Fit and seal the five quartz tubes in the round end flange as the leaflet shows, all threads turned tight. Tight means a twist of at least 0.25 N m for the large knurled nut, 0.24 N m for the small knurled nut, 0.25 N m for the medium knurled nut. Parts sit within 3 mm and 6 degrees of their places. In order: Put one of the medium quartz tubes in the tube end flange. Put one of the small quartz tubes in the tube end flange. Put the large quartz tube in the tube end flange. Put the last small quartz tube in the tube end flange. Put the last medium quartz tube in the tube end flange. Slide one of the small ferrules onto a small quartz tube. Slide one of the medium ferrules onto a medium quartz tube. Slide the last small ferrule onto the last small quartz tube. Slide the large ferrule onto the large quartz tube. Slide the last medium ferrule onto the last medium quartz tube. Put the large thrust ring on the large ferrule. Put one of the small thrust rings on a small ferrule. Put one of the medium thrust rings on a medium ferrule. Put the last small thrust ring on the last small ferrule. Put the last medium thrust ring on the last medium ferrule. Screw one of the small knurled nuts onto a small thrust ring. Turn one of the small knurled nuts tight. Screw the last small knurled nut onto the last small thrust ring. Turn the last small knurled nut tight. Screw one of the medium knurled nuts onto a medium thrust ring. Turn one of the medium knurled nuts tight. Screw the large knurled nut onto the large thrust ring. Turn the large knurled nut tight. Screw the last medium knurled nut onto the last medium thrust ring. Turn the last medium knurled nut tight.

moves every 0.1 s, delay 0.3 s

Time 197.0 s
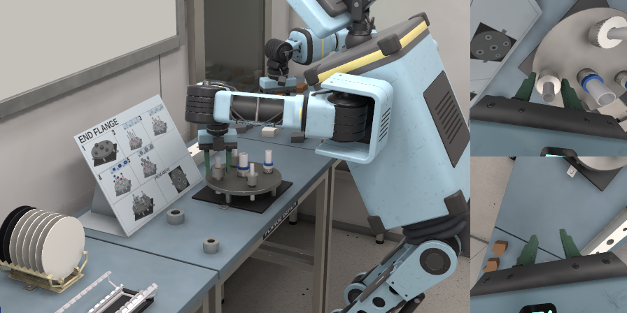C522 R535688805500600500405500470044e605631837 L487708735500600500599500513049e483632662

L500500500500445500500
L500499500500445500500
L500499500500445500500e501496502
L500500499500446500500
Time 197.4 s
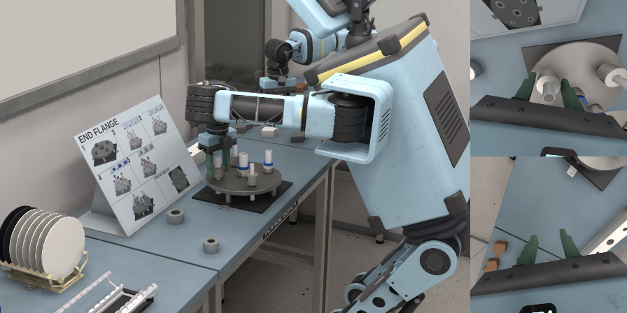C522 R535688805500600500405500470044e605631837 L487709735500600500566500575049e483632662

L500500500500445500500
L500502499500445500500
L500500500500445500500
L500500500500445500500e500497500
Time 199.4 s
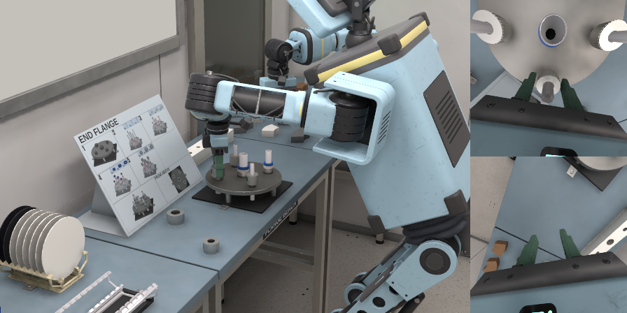C522 R535688805500600500405500470044e605630837 L487708735500600500525500403049e483626663

L500500500500458500500
L500499500500479500500
hold
hold
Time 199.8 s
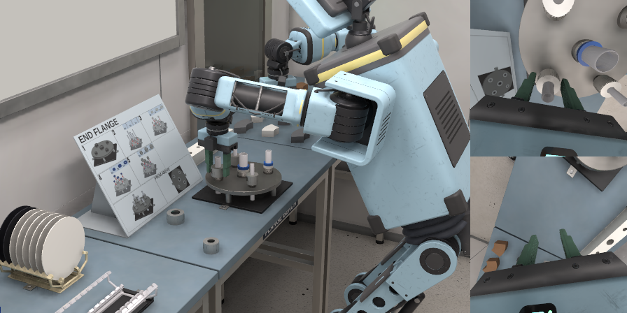C522 R535688805500600500405500470044e605630837 L487708735500600500587500450049e484623665

L500500500500500500483
hold
hold
hold
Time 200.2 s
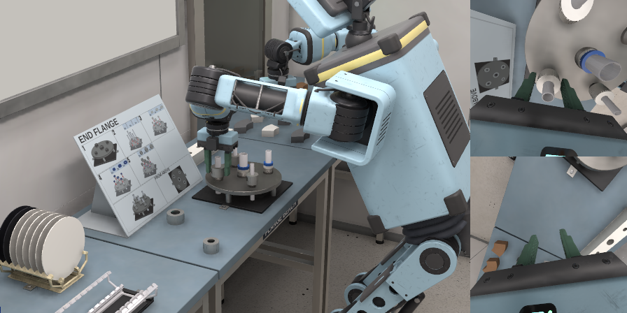C522 R535688805500600500405500470044e605630837 L487708735500600500592500460049e484623665

L500500500500513500500
L500500500500535500500
L500500500500550500500
L501500500500554500500
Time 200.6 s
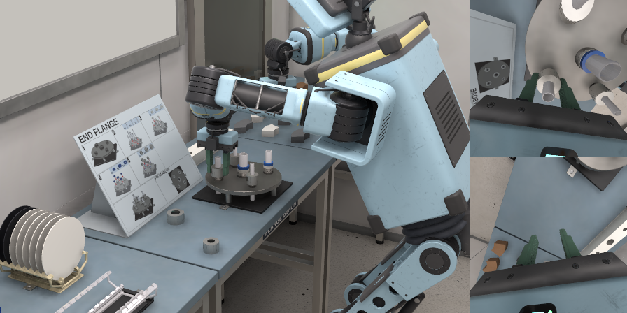C522 R535688805500600500405500470044e605630837 L487708735500600500591500458040e484623665

L501500500500555500500
L501500500500555500500
L501500500499556500500
L501500500499555500500e500502501
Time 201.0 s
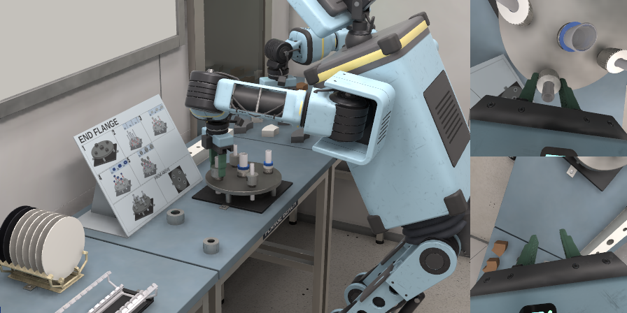C522 R535688805500600500405500470044e605630837 L487708735500600500540500409040e484625664

L501500500499555500500
L501500499499555500500
L501500499499555500500
L501500499499556500500e500501500
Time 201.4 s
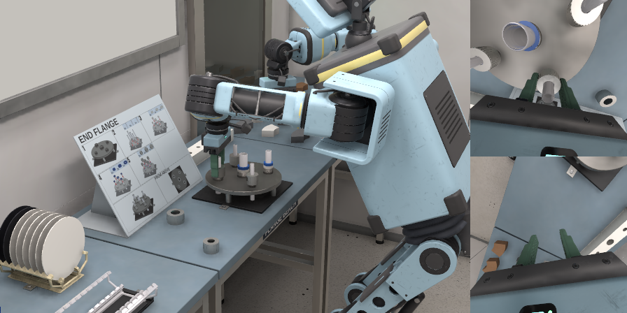C522 R535688805500600500405500470044e605630837 L487708735500600500460500408040e483627663

L501500499499556500500
L500500499499555500500
L500500499499555500500
L500500499500555500500e500500501
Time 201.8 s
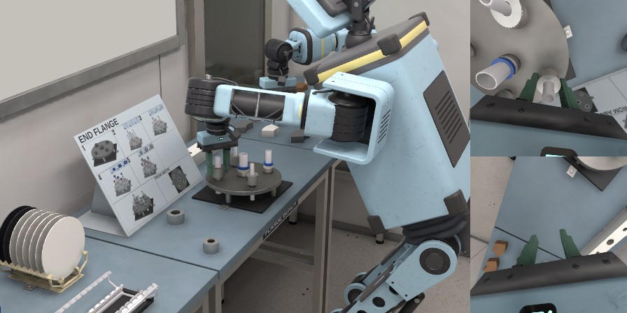C522 R535688805500600500405500470044e605630837 L487708735500600501405500467040e483628663

L500500499500555500500
L500500499500555500500
L500500499500555500500
L500500499500555500500
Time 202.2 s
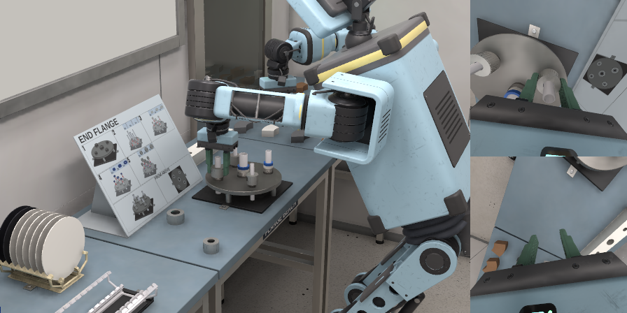C522 R535688805500600500405500470044e605630837 L487709735500600500412500547040e483629663

L500500499500555500500
L500500500500555500500e500500500
L500500500500556500500
L500500500500555500500
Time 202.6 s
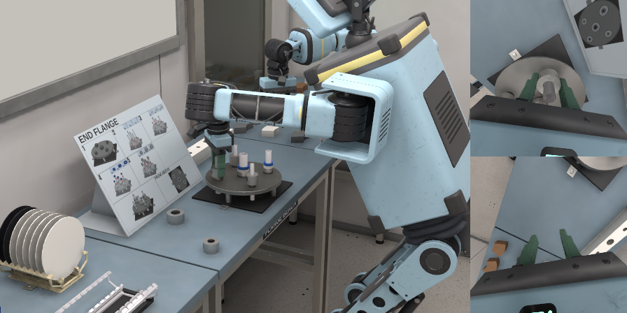C522 R535688805500600500405500470044e605631837 L487709735500600500474500597040e483631662

L500500500500555500500
L500500500500555500500
L500500500500555500500e500500500
L500500500500555500500
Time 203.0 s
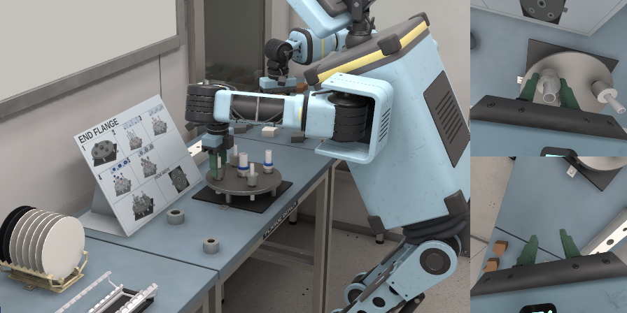C522 R535688805500600500405500470044e605631837 L487709735500600500555500584040e483631662

L500500500500543500500
L500500500500521500500
hold
hold
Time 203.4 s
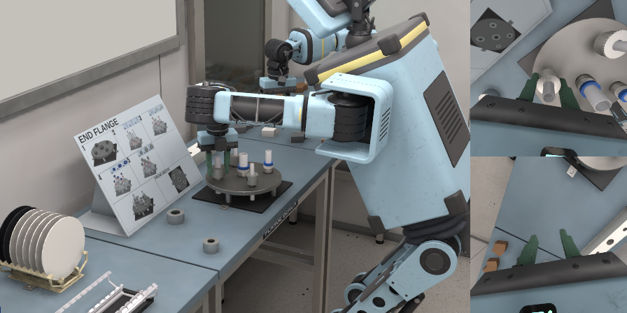C522 R535688805500600500405500470044e605631837 L487709735500600500598500519040e483632661

L500500500500500500510
L500500500500500500509
hold
hold
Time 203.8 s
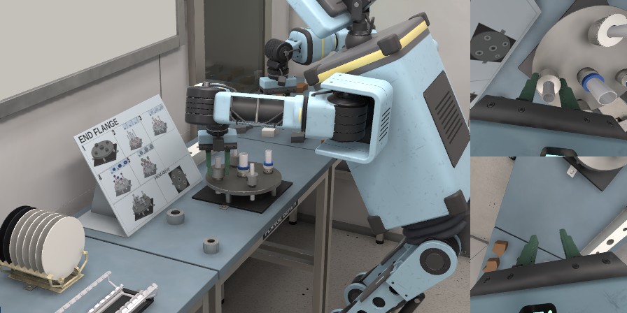C522 R535688805500600500405500470044e605631837 L487709735500600500600500509040e483632661

L500500500500496500500
L500500500500477500500
L500500500500457500500e501495503
L500500500500447500500
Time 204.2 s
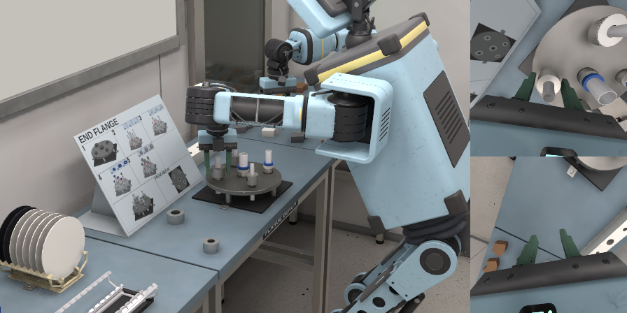C522 R535688805500600500405500470044e605631837 L487709735500600500600500510049e483632661

L500500501500445500500
L500501500500445500500
L500500500500446500500
L500500500500446500500e500497501
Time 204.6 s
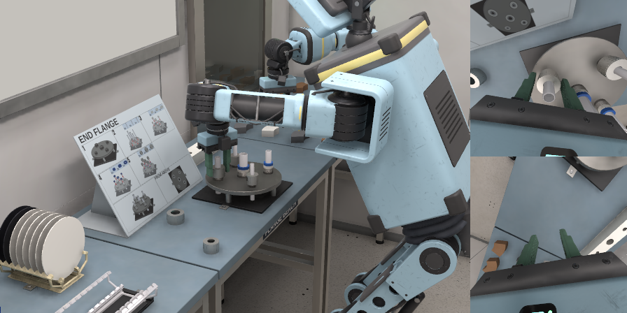C522 R535688805500600500405500470044e605630837 L487709735500600500574500567049e483631662

L500500500500445500500
L500499500500445500500
L500500500500445500500
L500500500500445500500e500497500
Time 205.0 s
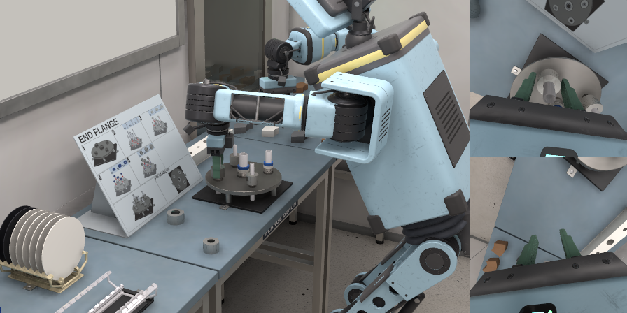C522 R535688805500600500405500470044e605630837 L487709735500600500502500600049e483631662

L500500500500445500500
L500500500500445500500
L500500500500445500500e501495502
L500500500500445500500
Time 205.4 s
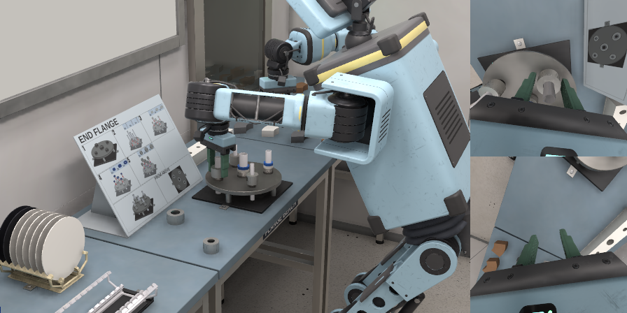C522 R535688805500600500405500470044e605631837 L487709735500600500428500569049e483630662

L499499500500445501500
L500501499500445500500
L500500500500445500500
L500500500500445500500e501495503
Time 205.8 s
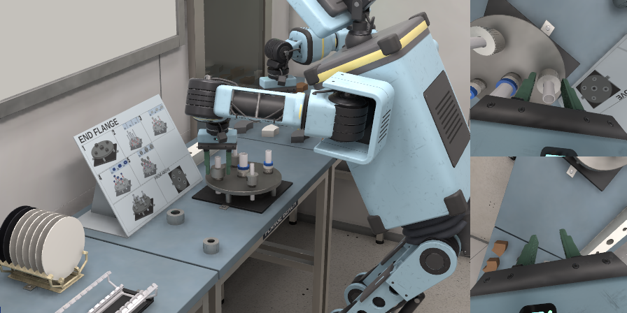C522 R535688805500600500405500470044e605630837 L487709735500600500400500495049e483629663

L500500500500445500500
L500500500500445500500
L500500500500445500500
L500500500500445501500
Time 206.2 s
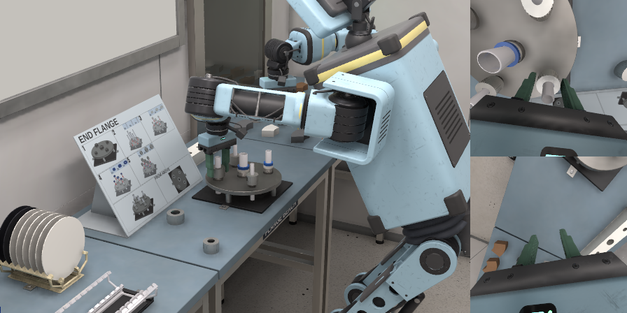C522 R535688805500600500405500470044e605630837 L487709735500600500436500423049e483628663

L500500500500445500500e501494502
L500500500500445500500
L500500500500445500500
L500500500500445500500
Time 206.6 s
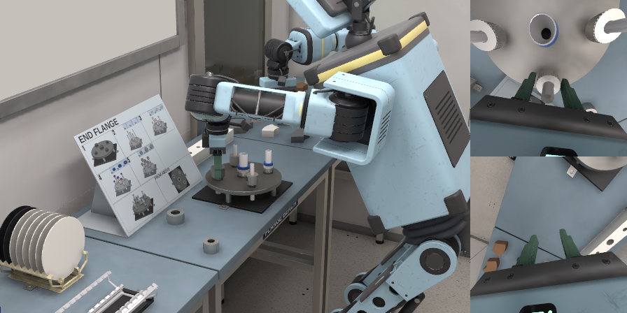C522 R535688805500600500405500470044e605630837 L487709735500600500513500401049e483627663

L500500500500449500500
L500500500500468500500
L500500500500488500500
hold
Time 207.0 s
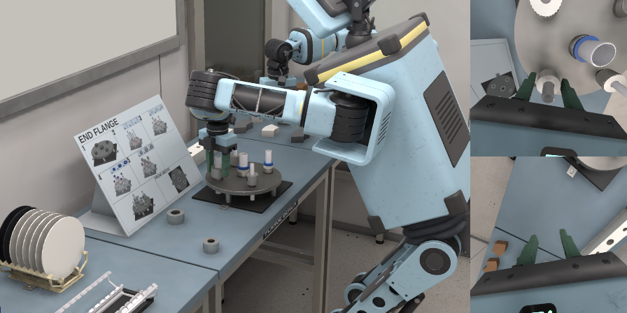C522 R535688805500600500405500470044e605631837 L487709735500600500581500442049e484625664

L500500500500500500483
hold
hold
hold
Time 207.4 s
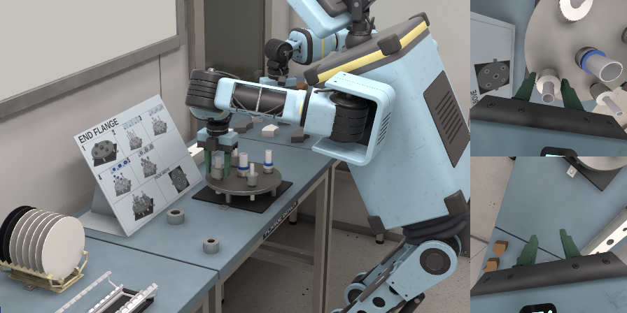C522 R535688805500600500405500470044e605631837 L487709735500600500591500459047e484624664

L500500500500504500500
L500500500500523500490e500500500
L500500500500544500500
L500500500500553500500
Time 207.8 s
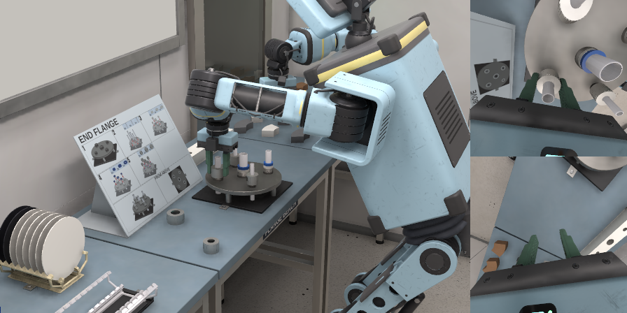C522 R535688805500600500405500470044e605631837 L487709735500600500591500458040e484624664

L500500500500555500500
L501500500499554500500e500502500
L501500500499555500500
L501500500499555500500
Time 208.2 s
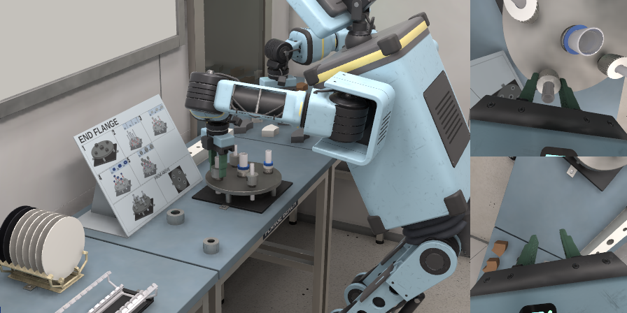C522 R535688805500600500405500470044e605631837 L487709735500600500548500412040e484625664

L501500500499555500500
L501500499499555500500e500501500
L501500499499555500500
L501500499499555500500
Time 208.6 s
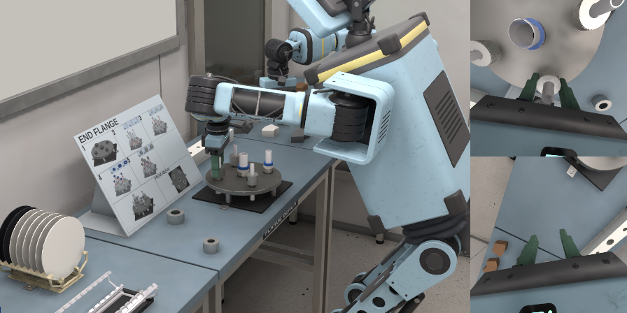C522 R535688805500600500405500470044e605630837 L487709735500600501468500405040e483627663

L500500499499555500500
L500500499499555500500
L500500499499555500500e500500500
L500500499500555500500
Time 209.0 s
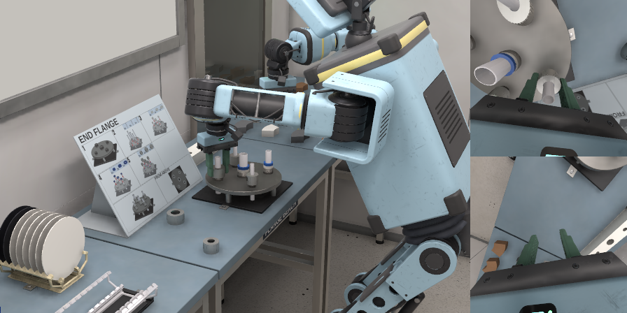C522 R535688805500600500405500470044e605630837 L487709735500600501409500458040e483628663

L500500499500555500500
L500500499500555500500
L500500499500555500500
L500500499500555500500e500499500
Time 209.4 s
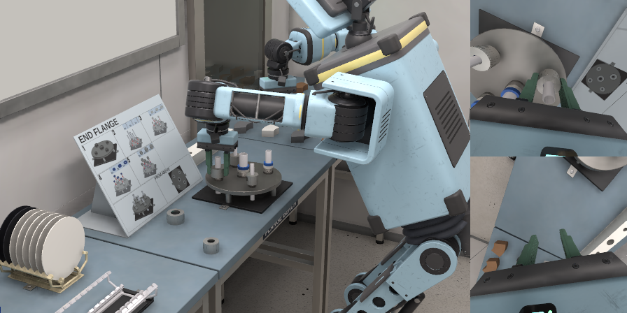C522 R535688805500600500405500470044e605631837 L487709735500600500408500538040e483630662

L500500500500555500500
L500500500500554500500
L500500500500555500500
L500500500500555500500
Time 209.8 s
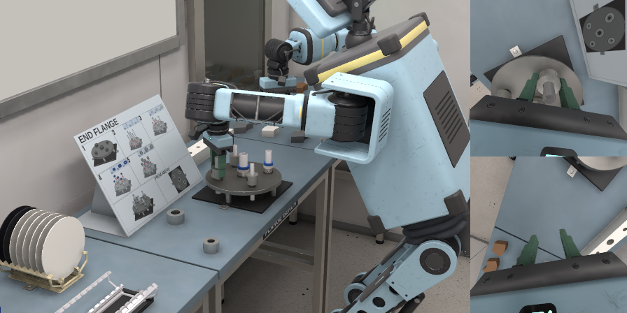C522 R535688805500600500405500470044e605630837 L487709735500600500465500594040e483631662

L500500500500555500500
L500500500500556500500e500499501
L500500500500555500500
L500500500500555500500
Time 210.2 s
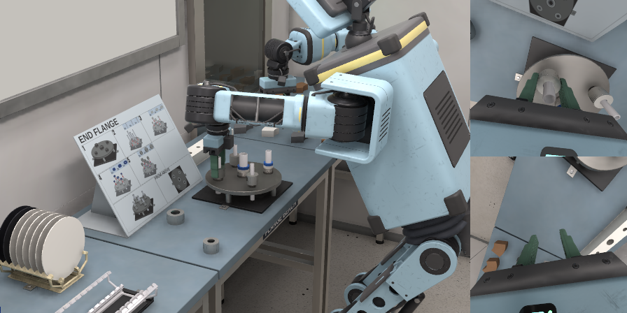C522 R535688805500600500405500470044e605631837 L487709735500600500544500590040e483632662

L500500500500551500500
L500500500500532500500
hold
L500500500500502500500
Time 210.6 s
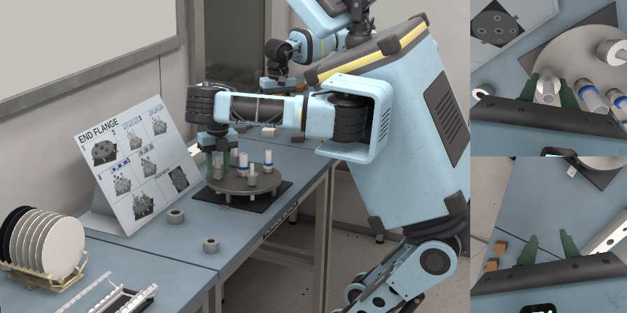C522 R535688805500600500405500470044e605631837 L487709735500600500596500529040e483632662

hold
hold
L500500500500500500510
L500500500500500500509
hold
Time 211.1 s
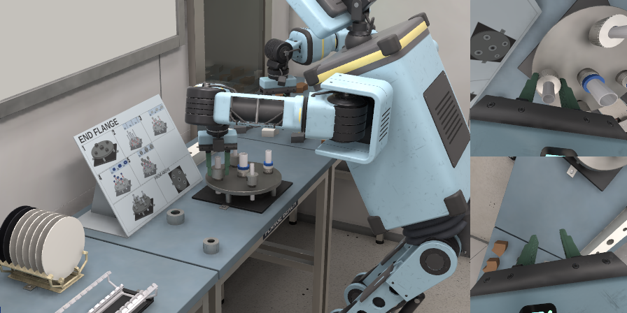C522 R535688805500600500405500470044e605631837 L487709735500600500600500510040e483633661

hold
L500500500500496500500
L500500500500477500500e501495503
L500500500500458500500
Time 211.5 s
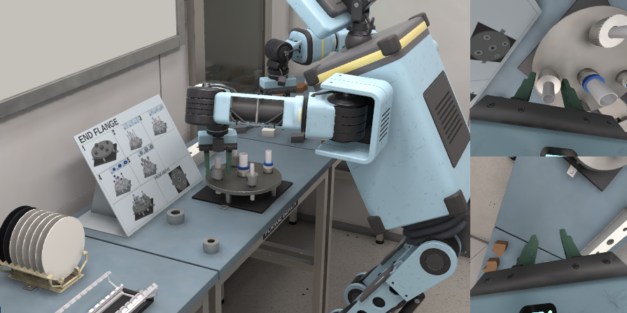C522 R535688805500600500405500470044e605631837 L487709735500600500600500510050e483633661

L500499501500449500500
L500501500500447500500
L500500500500446500500
L500500499500446500500
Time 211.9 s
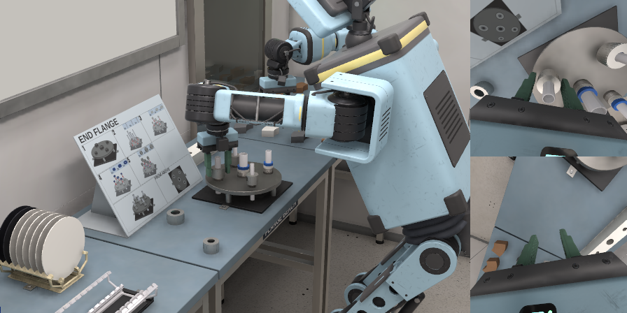C522 R535688805500600500405500470044e605630837 L487709735500600500587500550049e483631662

L500500500500446500500e500497500
L500500500500446500500
L500499500500447500500
L500499500500446500500
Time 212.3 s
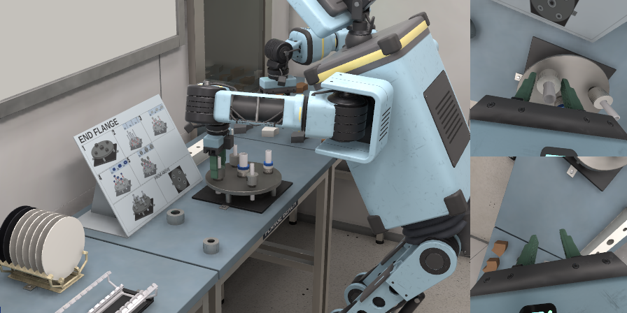C522 R535688805500600500405500470044e605630837 L487709735500600500524500597049e483632662

L500500500500446500500e501495503
L500501500500446501500
L500500500500447501500
L500500500500447500500
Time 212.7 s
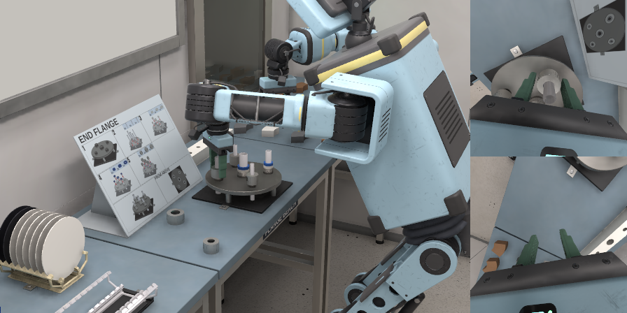C522 R535688805500600500405500470044e605631837 L487709735500600500446500584049e483631662

L500500500500446500500
L500500500500446500500
L500500500500447500500e500496500
L500500500500446500500
